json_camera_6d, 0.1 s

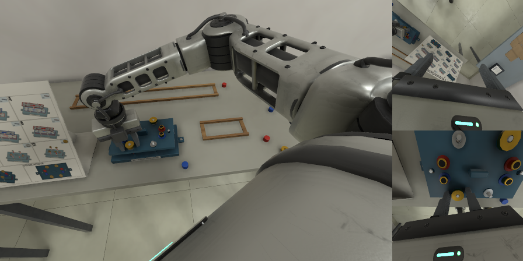R -212 44 515, 0 62 79, 93 -30 23, 37. L -516 -20 -13, 0 61 79, -81 47 -36, 110. Base. Head -36 52. Camera 1330, 0 -61 -79
{"right": {"position": [-0.212, 0.044, 0.515], "rotation": [-0.375, -0.729, 0.572, 0.927, -0.297, 0.228], "gripper": 0.037}, "left": {"position": [-0.516, -0.020, -0.013], "rotation": [0.590, 0.637, -0.496, -0.808, 0.465, -0.362], "gripper": 0.110}, "base": [0.000, 0.000, 0.000], "head": [-0.630, 0.909]}

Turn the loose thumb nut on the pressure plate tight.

{"right": {"position": [-0.212, 0.045, 0.515], "rotation": [-0.710, -0.554, 0.436, 0.705, -0.562, 0.434], "gripper": 0.037}, "left": {"position": [-0.516, -0.020, -0.013], "rotation": [0.589, 0.638, -0.496, -0.808, 0.465, -0.362], "gripper": 0.110}, "base": [0.000, 0.000, 0.000], "head": [-0.630, 0.909]}
